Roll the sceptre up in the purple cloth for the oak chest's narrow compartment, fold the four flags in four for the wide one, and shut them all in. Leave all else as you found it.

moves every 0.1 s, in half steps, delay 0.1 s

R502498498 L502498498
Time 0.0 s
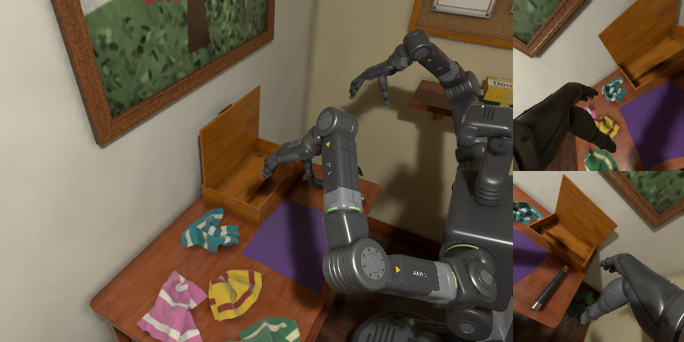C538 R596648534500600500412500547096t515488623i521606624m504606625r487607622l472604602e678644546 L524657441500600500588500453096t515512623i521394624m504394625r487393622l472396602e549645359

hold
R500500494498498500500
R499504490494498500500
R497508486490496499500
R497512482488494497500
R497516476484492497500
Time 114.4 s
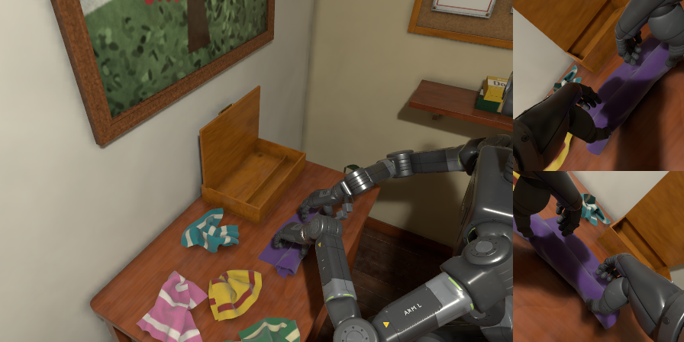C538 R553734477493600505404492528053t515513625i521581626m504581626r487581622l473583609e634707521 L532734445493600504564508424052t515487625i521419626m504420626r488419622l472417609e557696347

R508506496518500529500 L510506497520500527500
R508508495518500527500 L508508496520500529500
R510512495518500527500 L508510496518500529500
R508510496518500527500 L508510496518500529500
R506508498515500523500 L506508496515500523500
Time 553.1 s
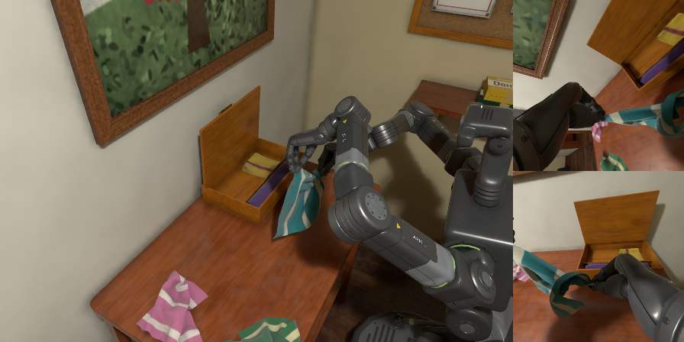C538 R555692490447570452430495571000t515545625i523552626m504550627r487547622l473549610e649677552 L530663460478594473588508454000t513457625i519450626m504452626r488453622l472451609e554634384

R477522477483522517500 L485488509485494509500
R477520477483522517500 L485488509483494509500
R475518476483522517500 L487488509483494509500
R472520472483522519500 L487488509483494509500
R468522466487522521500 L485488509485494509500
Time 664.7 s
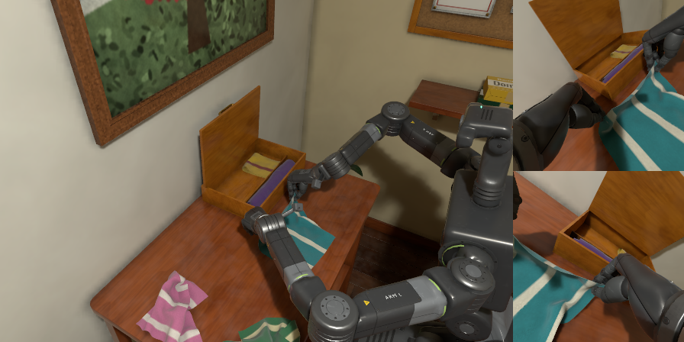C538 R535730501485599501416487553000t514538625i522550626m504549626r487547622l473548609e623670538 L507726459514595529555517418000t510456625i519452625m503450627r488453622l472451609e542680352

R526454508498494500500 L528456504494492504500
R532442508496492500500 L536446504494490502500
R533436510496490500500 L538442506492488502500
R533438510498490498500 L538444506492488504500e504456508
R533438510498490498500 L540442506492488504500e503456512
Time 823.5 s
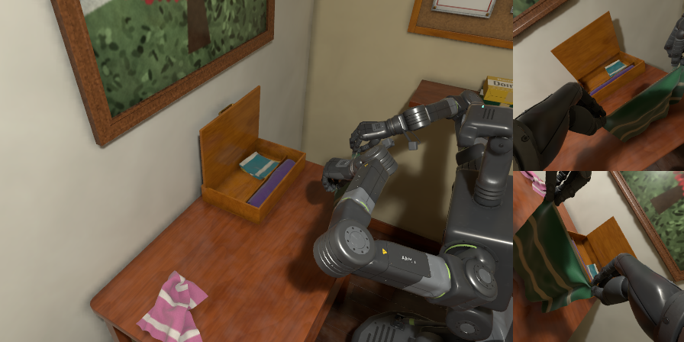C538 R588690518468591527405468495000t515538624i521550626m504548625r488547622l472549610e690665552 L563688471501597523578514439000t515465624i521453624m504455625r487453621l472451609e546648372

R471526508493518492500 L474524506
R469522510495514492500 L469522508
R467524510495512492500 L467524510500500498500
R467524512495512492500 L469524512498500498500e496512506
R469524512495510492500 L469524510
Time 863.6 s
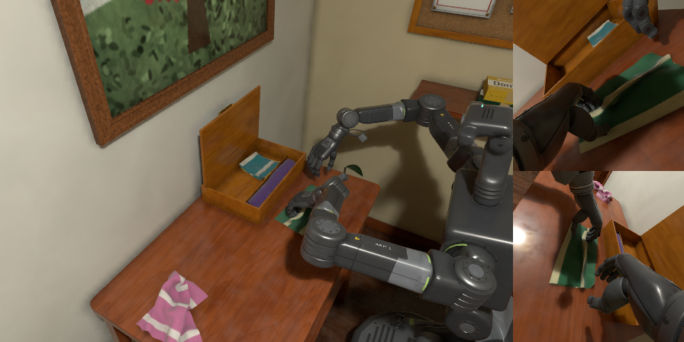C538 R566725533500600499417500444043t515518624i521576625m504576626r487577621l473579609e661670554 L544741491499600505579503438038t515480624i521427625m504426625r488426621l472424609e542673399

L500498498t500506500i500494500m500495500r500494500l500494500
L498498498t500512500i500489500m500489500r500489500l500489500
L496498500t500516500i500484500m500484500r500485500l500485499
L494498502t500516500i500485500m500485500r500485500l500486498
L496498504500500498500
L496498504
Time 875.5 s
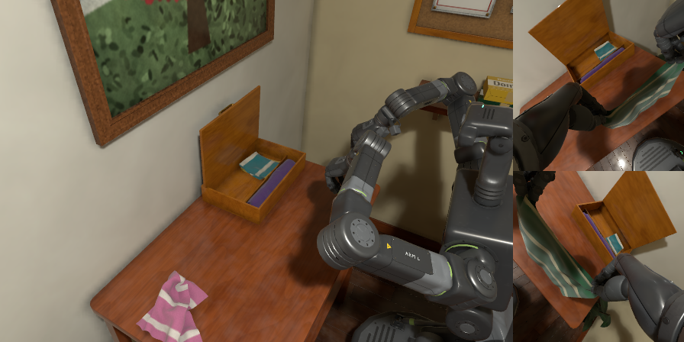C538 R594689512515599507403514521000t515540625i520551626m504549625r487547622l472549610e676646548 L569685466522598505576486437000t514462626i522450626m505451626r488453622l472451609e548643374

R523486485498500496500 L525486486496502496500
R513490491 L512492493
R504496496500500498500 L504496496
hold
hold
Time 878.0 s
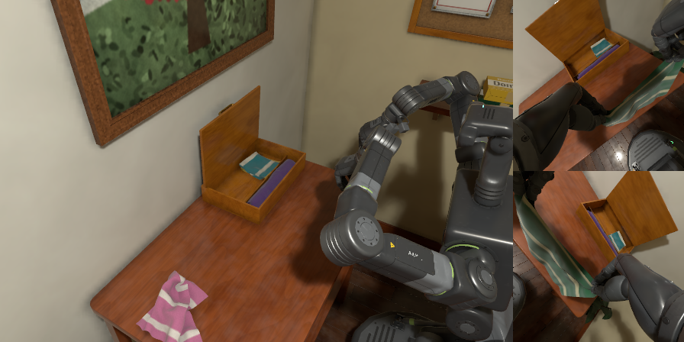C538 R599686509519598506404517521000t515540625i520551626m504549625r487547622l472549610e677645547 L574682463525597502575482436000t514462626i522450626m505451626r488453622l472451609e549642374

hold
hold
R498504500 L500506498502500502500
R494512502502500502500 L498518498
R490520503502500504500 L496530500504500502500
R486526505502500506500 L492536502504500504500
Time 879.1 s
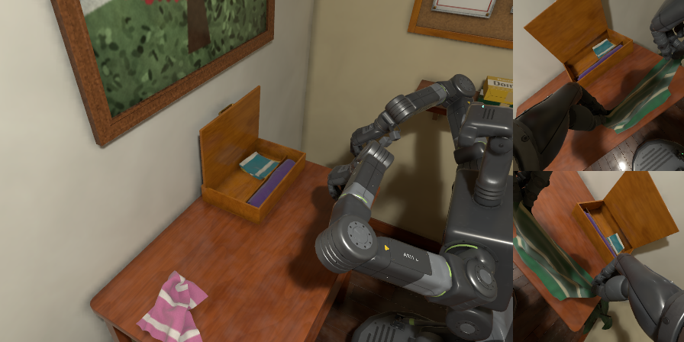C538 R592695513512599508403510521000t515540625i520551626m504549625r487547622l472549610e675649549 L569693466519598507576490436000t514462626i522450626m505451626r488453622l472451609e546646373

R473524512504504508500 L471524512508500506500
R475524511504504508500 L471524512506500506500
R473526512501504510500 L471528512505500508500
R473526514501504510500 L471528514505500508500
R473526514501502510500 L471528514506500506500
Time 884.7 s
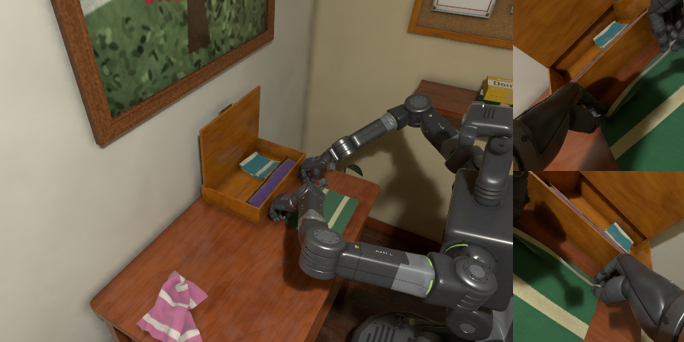C538 R552742534494600499408495539002t515538624i521555626m504557625r487557622l471558610e649668551 L527741488500600508572505430002t515462624i521445626m504445625r487443622l471441610e540673390

R496498500t500487500i500510499m500507500l501507500 L498496502t500508500i500490499m500491500r500493500l501494499
R498498500t500490500i500503500m500502500r500502500 L498498502t500504500i500495500m500497500l501496500
R498500500t500493500 L498498502
R498500500 L498498500t500500501i500501500
Rt500504500i500498499m500499499r500496500l500496500 L498498500
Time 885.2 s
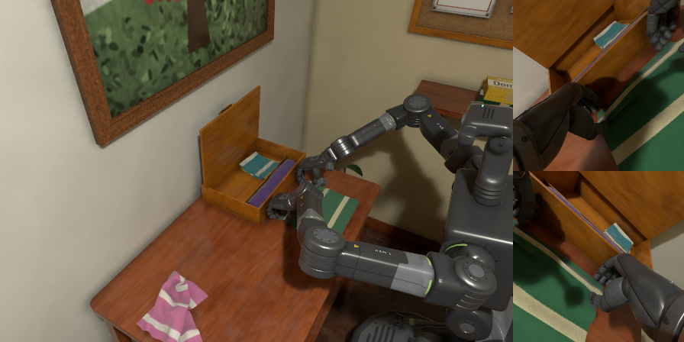C538 R551742535494600499408495539027t515525623i521566626m504566625r487566622l472568610e648669551 L526742489500600508572505430025t515474624i521433626m504433625r487433622l473432610e540673391

R500500498t501512498i500495498m500497499 Lt500499500
Rt501519496i500492498m500496499
hold
Rt499494502i500504501m500502501r500504500l500504500 Lt500499500
R500496498t499492503i500504501m500500501r500499500l500499500
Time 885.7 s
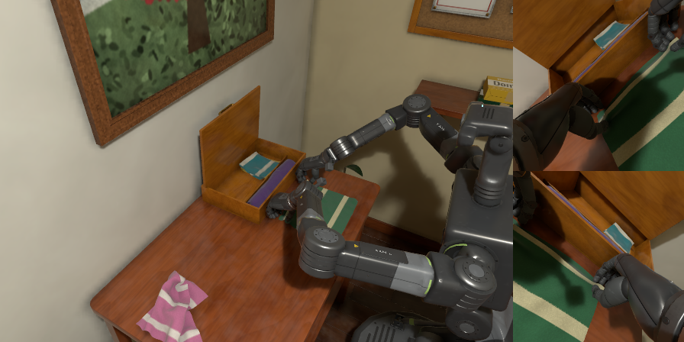C538 R551742535494600499408495539004t516541620i521559624m504563624r487562622l472564610e648669551 L526742489500600508572505430024t515473624i521434625m504434625r487433622l473431610e540673391

Rt500497501i500500501m500499500r500496500l500496500
Rt500503500i500497500
Rt500502500i500498500
Rt499492502i500505501m500504501r500507500l501507500
Rm500504501l501507500
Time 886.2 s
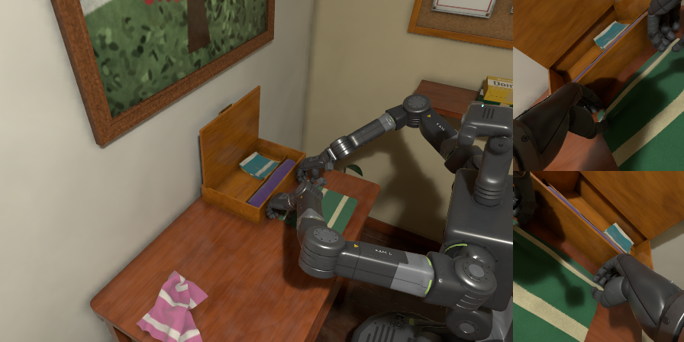C538 R551742535494600499408495539010t516536623i521560625m504562624r487559622l472561610e648669551 L526741489500600508572505430024t515472624i521434625m504434625r487433622l473431610e540673391

R502494498500498500500t500490502 L502496498
R502488496500492500500t500493501l500502499 L504488498500502500500
R504480492500486500500t500495501e504484498 L508478498500506500500
R505470488500478500500t500499500 L510470499500510502500t500501500
R503470482500472500500t500502500 L514470503500514502500
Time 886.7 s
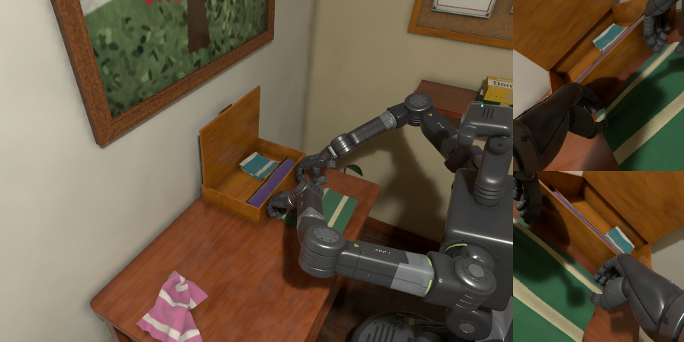C538 R551739534494600498405495532025t515525625i521566626m504566625r487567622l473568609e649667551 L527739490501600508570505428023t515472624i521434625m504434625r487433622l473431610e540672391

R497480478500470498500 L520480507498518500500
R492488471500468498500 L521490513496522498500e503490512
R490494469500468498500 L521496517496524498500
R490498467500468498500 L521498517498524500500
R492500467500468496500 L523498515498522500500
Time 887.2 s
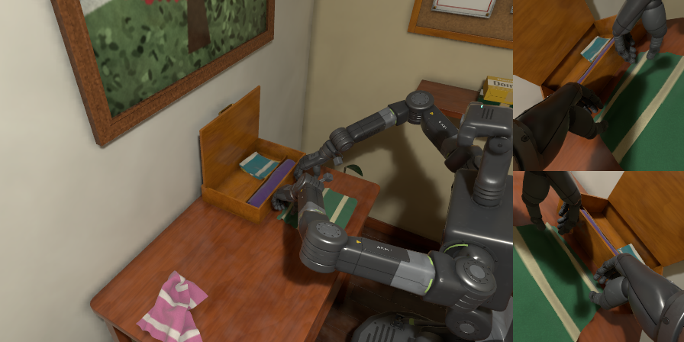C538 R550736528496600497400496504023t515528625i521566626m504566625r487567622l473568609e649665550 L531736493502600505555503417024t515473624i521434625m504434625r487433622l473431610e541669392

R494506472500474498500 L519506513498518500500
R497518482500484498500e486510497 L511518509498512500500
R499526490e488508497 L506524502
R500522496500498500500e488508497 L502522498
R500514498 L502514498
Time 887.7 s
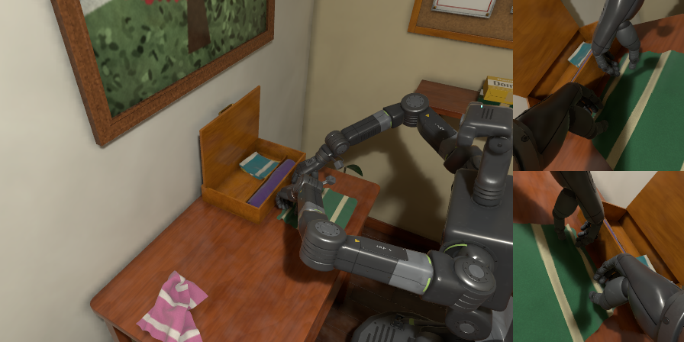C538 R548740523499600496401498488023t515528625i521566626m504566625r487567622l473568609e645667550 L535740496503600503545501411024t515473624i521434625m504434625r487433622l473431610e541672395

L502506498
R502500496
hold
hold
R502498502 L498498494t500502500i500498500m500498500r500498500l500497500
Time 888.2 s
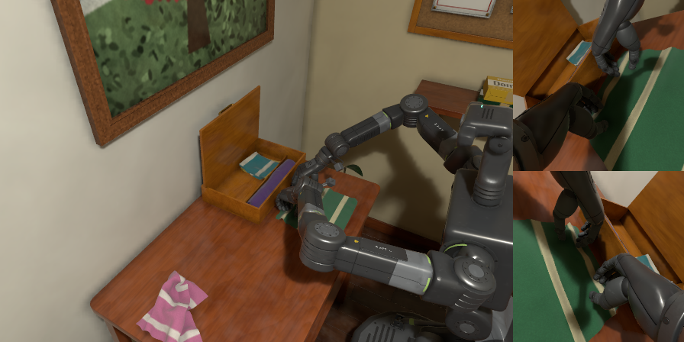C538 R549742523499600496401498488023t515528625i521566626m504566625r487567622l473568609e644668550 L535741496502600503545502411024t515473624i521434625m504434625r487433622l473431610e541673396

R504498506 L495498490t500505500i500494500m500494500r500495500l500494500
R507498508 L493498488t500505500r500495500
R509498511 L491498485
R509498513 L491498483
R509498513 L491498483
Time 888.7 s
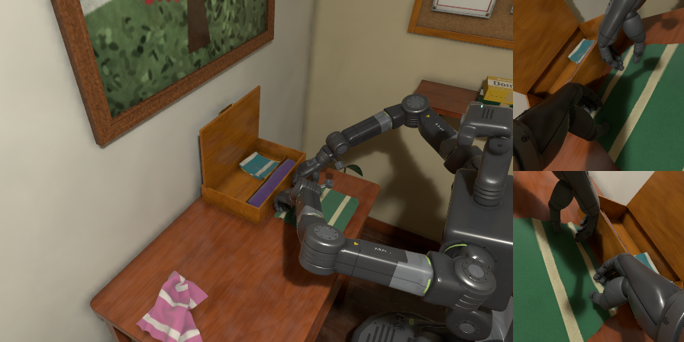C538 R550742526499600496401498488023t515528625i521566626m504566625r487567622l473568609e646668550 L533741493502600503546502411035t515478624i521428625m504428625r487428622l473426610e541673394

R509498515 L489498483
R509498515 L489498483
R509498513 L489498483
R509498513 L489498483e499496488
R509498513t500499499 L489498481e499494488
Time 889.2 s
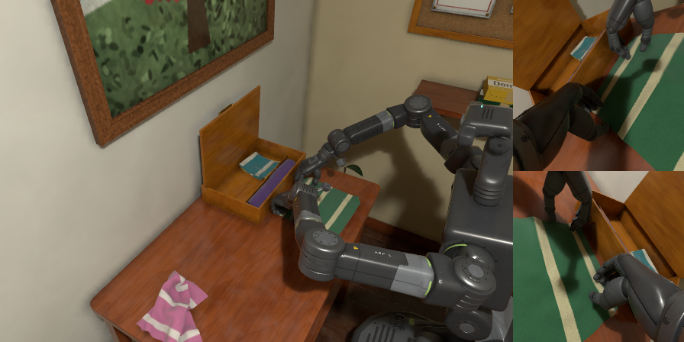C538 R552742530499600496401498488023t515528625i521566626m504566625r487567622l473568609e649669551 L530741490503600503545502411035t515478624i521428625m504428625r487428622l473426610e540674390

R509498513 L491496483
R507498508 L493498488
R506498506t500500501 L495498490
hold
hold
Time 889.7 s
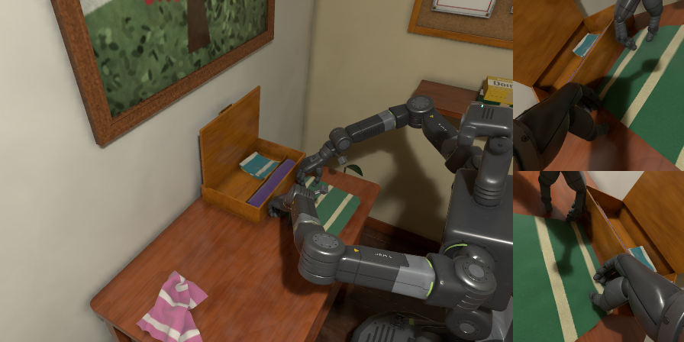C538 R554742533499600496401498488023t515527624i521566626m504566625r487567622l473568609e652670552 L528742487503600503545502411035t515478624i521428625m504428625r487428622l473426610e540673387

hold
L500498498
Rt500498500i500502500m500502500r500502500l500502500 L500496498t500499500i500502500m500502500r500501500l500501500
R504490498500502500500t500494500i500505500m500505500r500504500l500505500 L502488498500498500500
R508480496500508500500t499494499 L506478496502494500500
R516470493500514500500 L514470497502490500500
R525466491500520500500t500499500 L522468495500488500500
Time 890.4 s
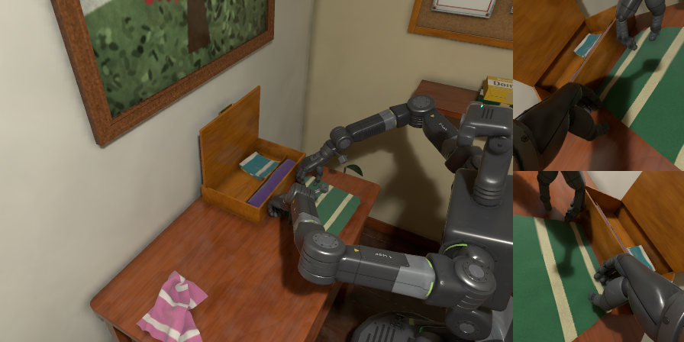C538 R554740533499600496400498490031t515524625i521569626m504570625r487570622l473572609e653669552 L528740486502600503547502412033t515477624i521430625m504429625r487428622l473426610e540672386

R535478490500524500500e526476502 L528478496500484500500
R543490491500528498500e528480502 L532490496500482498500
R545498489500532498500t500501500 L536498498498482498500
R545496489500532498500 L536498498500480498500
R547500487500532498500 L538500496500480498500e505490518
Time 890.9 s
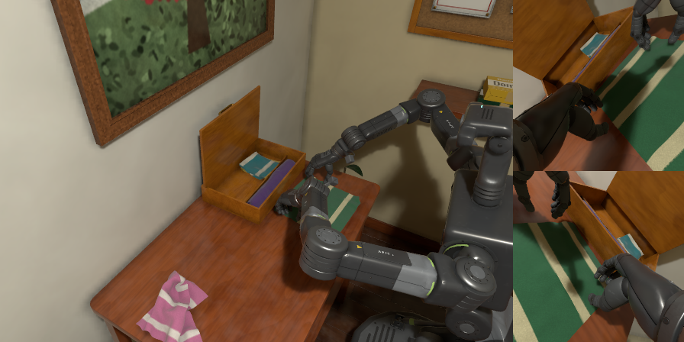C538 R564736531498600497401499514033t515523625i521570626m504571625r487571622l473573609e660664553 L535735486503600504559501420032t515477624i521430625m504430625r487429622l473427610e540668387

R547498489500532498500 L538500496500482498500
R543500489500530500500 L534500496498482500500
R537506490500526500500 L530506496498484498500
R522514493500516498500 L520514497500490498500
R508516495 L506518498
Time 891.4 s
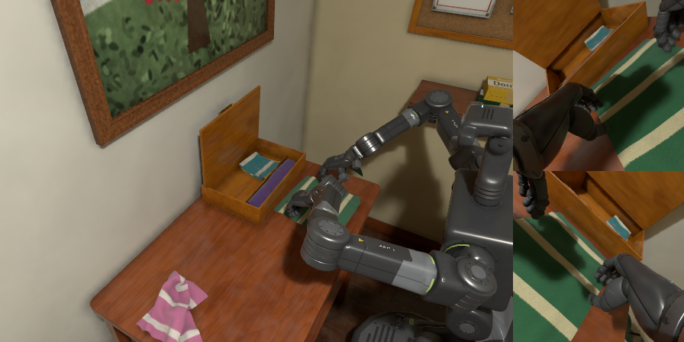C538 R575737529498600497408499540033t515523624i521570626m504571625r487571622l473573609e667666554 L545736486504600504572500431032t515477624i521430625m504430625r487429622l473427610e541667392

R502512496 L500512498
hold
hold
hold
R500502498 L502504498
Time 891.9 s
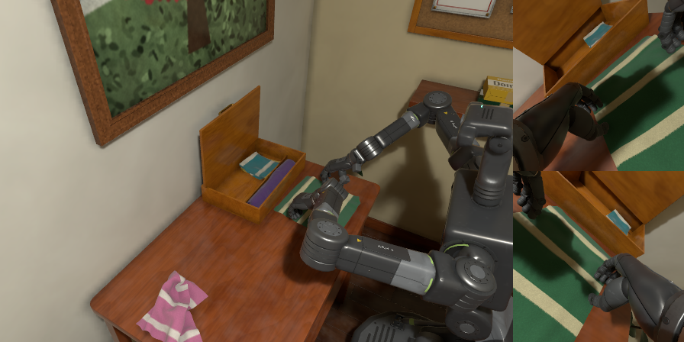C538 R576740529499600497409500542033t515523624i521570626m504571625r487571622l473573609e667667554 L545739486504600504573500432032t515477624i521430625m504430625r487429622l473427610e541669393

R498510498 L500510498
R500514498 L500514498
R500510498e498516502 L500512498
R502506498e500516502
L502502496
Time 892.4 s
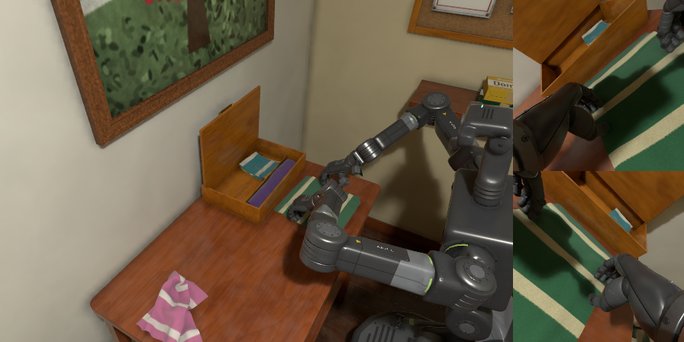C538 R576742529499600497409500542033t515523624i521570626m504570625r487571622l473573609e666669555 L545742486504600504573500432032t515477624i521430625m504430625r487429622l473427610e541670393

hold
hold
Rt500503500i500496499m500498500r500497500l500497500 Lt500497500i500502500m500502500r500503500l500502500
Rt500505500i500494500m500496500r500495500l500495500 Lt500495500i500504500m500505500r500506500l500504500
Rr500495500 Li500504500
Rt500505500i500496500m500496500r500494500l500495500 Lt500495500i500504500m500504500r500506500l500505500
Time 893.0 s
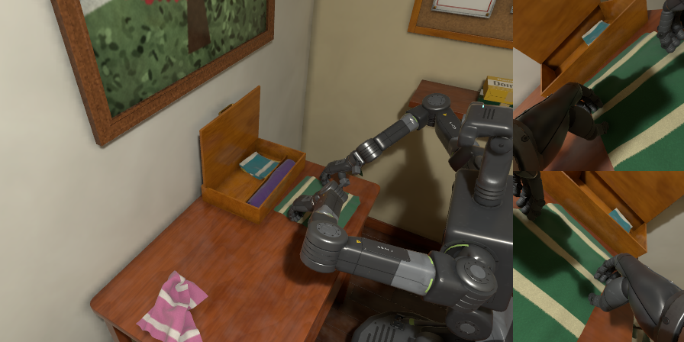C538 R576742529498600497409500542029t515524624i521567625m504569625r487568622l472570609e666670555 L546742486504600504573500432029t515475624i521431625m504432625r487431622l473428610e541670393

Rt500505500i500494500m500496501r500494500l500495500 Lt500495500i500504500m500504500r500506500l500505500
Rt500505500i500494500m500496501r500494500 Lt500495500i500505500m500504500r500506500l500505500
Rt500505500i500495500m500496500r500494500l500496500 Lt500495500i500505500m500504501r500506500l500506500
Rt500505500i500494500m500495500r500494500l500496500 Lt500495500i500505500m500504501r500506500l500506500
R502504496t500506500i500494500m500495500r500494500l500496500 Lt500495500i500505500m500504500r500506500l500506500
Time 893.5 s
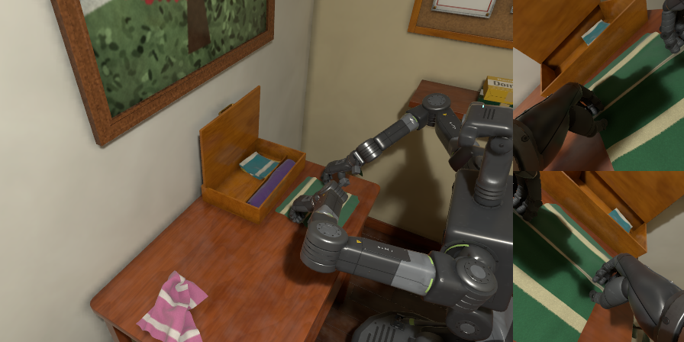C538 R576742529498600497409500542017t515530625i521559626m504563625r487559622l472564609e666670555 L546742486504600504573500432016t515469625i521438625m504438625r487440622l472436610e541670393

Rt500506500i500494500m500495500r500494500l500496500 Lt500495500i500505500m500505500r500506500l500506500
Rt500507499i500493499m500495500r500494500l500496500 Lt500495500i500505500m500505500r500506500l500506500
Rt500507499i500494499m500495500r500494500l500496500 Lt500494500i500505500m500504500r500506500l500506499
Rt500507500i500494499m500495500r500495500l500496500 Lt500494500i500505500m500505500r500506499l500506499
Rm500495500l500496500 Lt500494500i500506500m500504501l500506500
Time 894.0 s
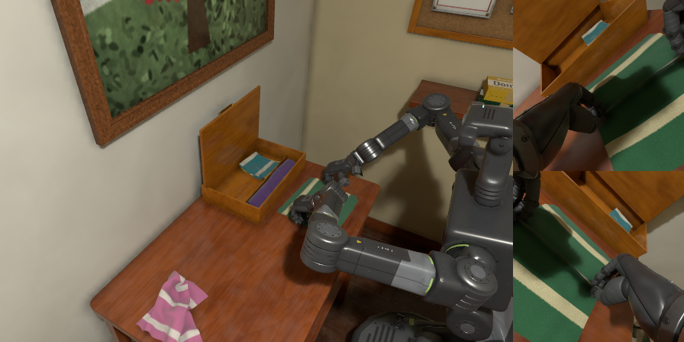C538 R576742529499600497409500542002t514536625i521551625m504555625r487550622l472557609e666670555 L546742486504600504573500432002t515462625i521445626m504446625r487449622l472445610e541670393

Rt501501499m500495500l500496500 Lt500492499i500506499m500505500
Rm500494500l500495500 Lt500496499i500507498m500506500
Rt501507498i500498499m500499499l501495500 Lt500491497i499506498m500503499
Rt501515496i499495498m500499498 L500504496t501482494i498510496m501504497
Rt502523493i499491496m500498498 Lt502474491i498513495m501506497
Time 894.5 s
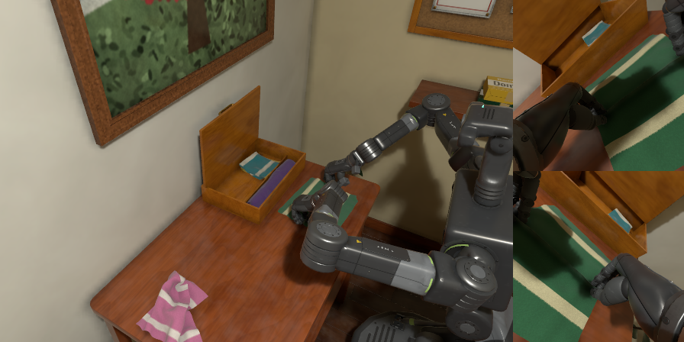C538 R576742529498600497409500542000t515535625i521550625m504549625r487547622l472551609e666670555 L545741486504600505573500432000t515463626i522448626m504449626r487453621l472451610e541670393

R502504498t503526491i498487495m501495497 Lt503473489i498514494m501507496
Lt503474490
hold
hold
Li501515494
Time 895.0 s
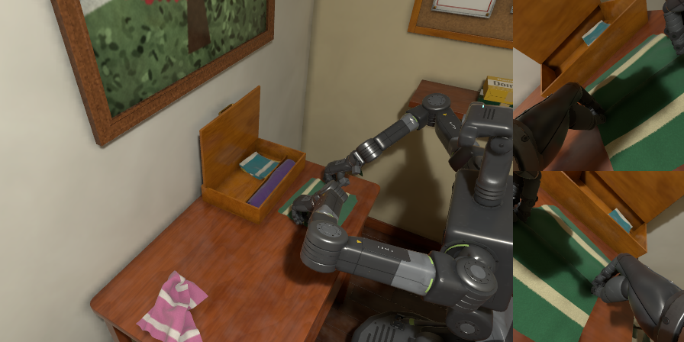C538 R576742528498600497409500542000t514538625i519551626m505552625r487547622l473549609e666670555 L546742486504600504573500432000t514461626i519448626m504448626r487453621l472451610e541670393

hold
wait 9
R502496498 L500494496
R500486500 L498484496
R498470498 L498468498
R498458498500498500500 L498458498502500500500e503472490
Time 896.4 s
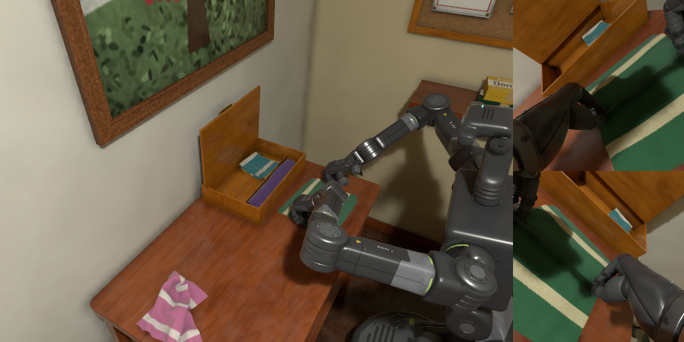C538 R576741529499600497409500542000t514538625i519551626m505552625r487547622l473549609e667669555 L545741486504600504573500432000t515461626i521448626m504448626r487453621l472451610e541670393

R498454498 L498454496
R496454500500498500500 L496456496502500498500
R492456500500498502500 L494456498
R490458499502496502500 L492456500502498500500
R488458501502496502500 L490458499504498500500
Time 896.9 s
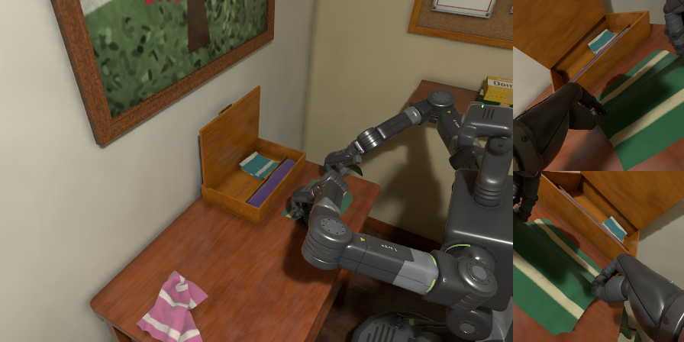C538 R574730529498600497409500541000t514538625i519551626m505552625r487547622l473549609e668666554 L544730486505600506573500432000t515461626i522448626m504448626r487453621l472451610e542664390

R486458501502496502500e498478496 L490458497504498500500
R484458501502496502500 L488458497504498500500
R484458501502496502500 L486460497504498500500
R480462503500496502500 L484464499504496500500e502486492
R476466505500496502500 L482464501504496500500e504482494
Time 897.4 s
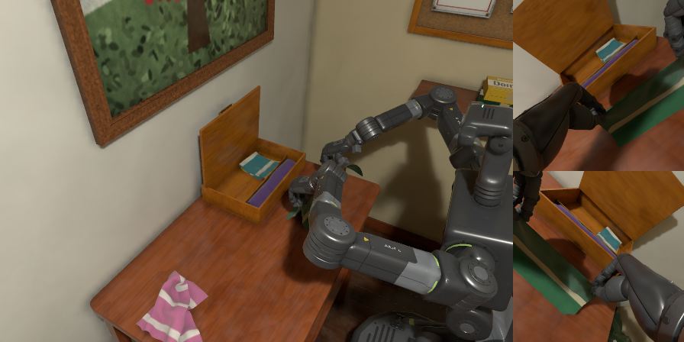C538 R570719530496600498407497537000t514538625i519551626m505552625r487547622l473549609e667661553 L541719486504600509575503433000t515461626i521448626m504448626r487453621l472451610e542660388

R470470504502496504500 L478472501504498500500
R466474504 L474474500504498502500
R464480506502496504500 L472480498504496502500
R464482506502496504500 L472482500504496502500
R472486504 L478486501
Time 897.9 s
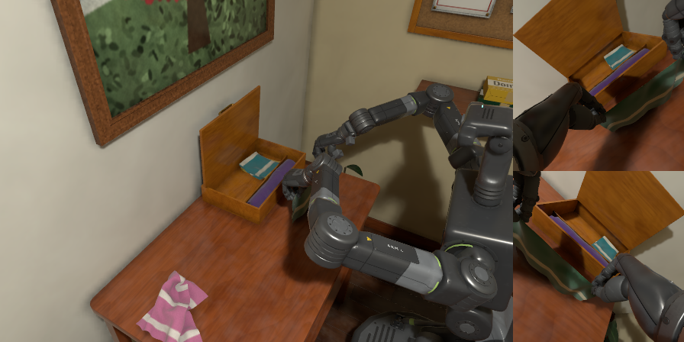C538 R562712532494600498406495534000t514538625i519551626m505552625r487547622l473549609e662659552 L535712487503599512577506436000t515461626i521448626m504448626r487453621l472451610e543657386

R480490503502498502500 L484490499502498500500
R490492501 L492494498
hold
hold
hold
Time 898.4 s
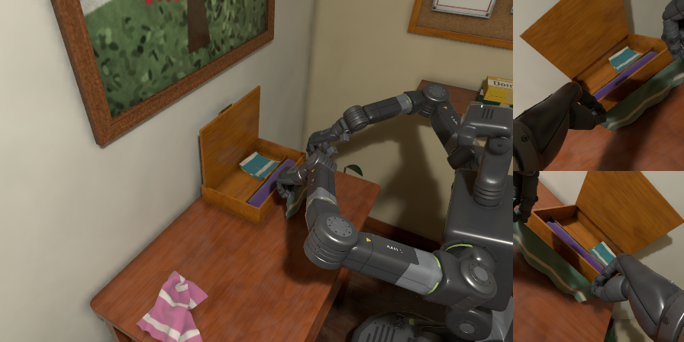C538 R557710533493600499406493532000t514538625i519551626m505552625r487547622l473549609e659658551 L531710487503599514577507437000t515461626i521448626m504448626r487453621l472451610e543657386

hold
hold
hold
hold
hold
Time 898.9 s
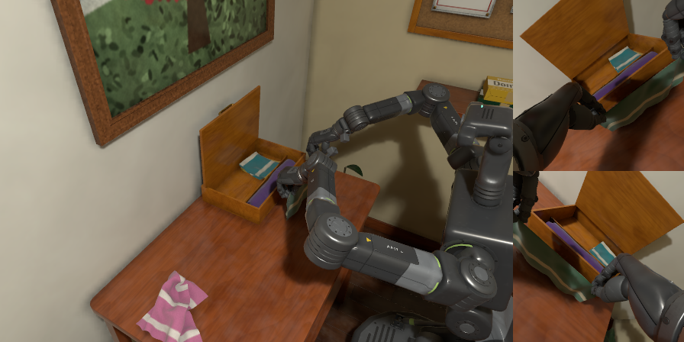C538 R557710533492600499406493532000t514538625i519551626m505552625r487547622l473549609e659658551 L531710487503599514577507437000t515461626i521448626m504448626r487453621l472451610e543657386

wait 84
R500504498 L500504498
R498510498500500502500 L498510498502500502500
R498518498500500504500 L500518498504500502500
R502522498502500504500e502506502 L502522496504500502500
R510522495502500504500 L508524493504500504500
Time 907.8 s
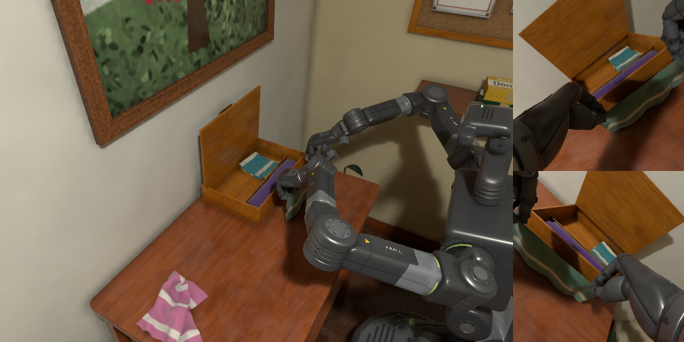C538 R556714533491600499406491532000t514538625i519551626m505552625r487547622l473549609e659660552 L531713488501599515577509437000t515461626i521448626m504448626r487453621l472451610e542659385

R517518489502500506500 L515520489504500506500
R521518487504500506500 L521516487504500506500e498504494
R523514487504500508500 L523514485506500506500e498504492
R523514487504500508500 L523514485506500506500e498506494
R523514485504500508500 L521514485506500506500e497508490
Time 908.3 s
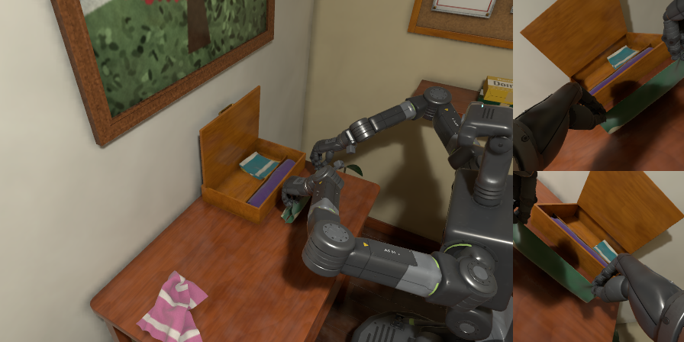C538 R561719531485599502406485532000t514538625i519551626m505552625r487547622l473549609e663662553 L535718485496598519577515438000t515461626i521448626m504448626r487453621l472451610e541661383

R523516485502500508500 L521516485506500506500e496512494
R523514487502500508500 L523516485506500506500e496512494
R523514487504500508500 L523516485506500506500
R521514487504500508500 L521514485506500506500
R517510489502500506500 L517510489504500504500
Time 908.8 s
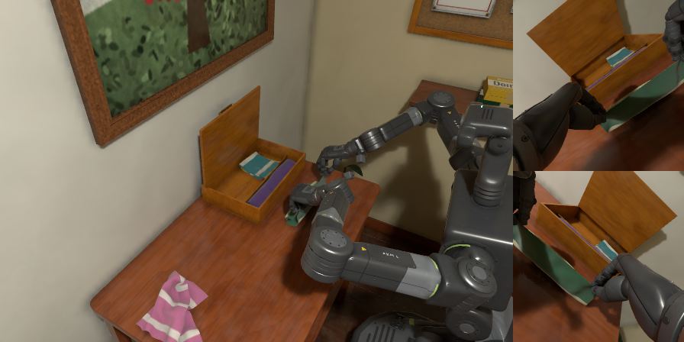C538 R566723528477597504408477532000t514538625i519551626m505552625r487547622l473549609e669667554 L540723482490597524576523439000t515461626i521448626m504448626r487453621l472451610e541664381

R513506491502500504500 L513508491504500504500
L508504495
hold
hold
hold
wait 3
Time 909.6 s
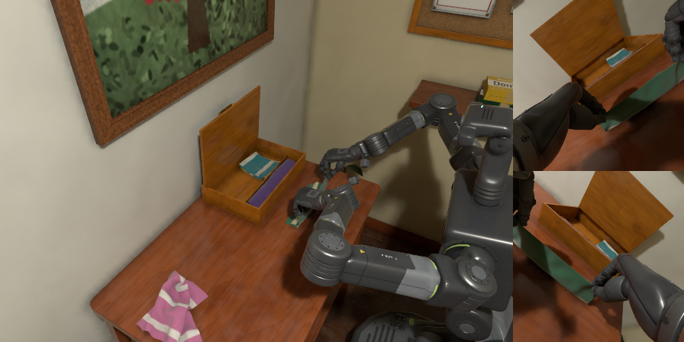C538 R568725527475597505409475531000t514538625i519551626m505552625r487547622l473549609e671669555 L543725481488596526575526439000t515461626i521448626m504448626r487453621l472451610e540666381

hold
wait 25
R506502494502500504500 L504502494502500502500
R513508491502500506500 L510508493504500504500
R519514489504500506500 L517514489506500506500
R521518489504500508500 L523518485506500506500
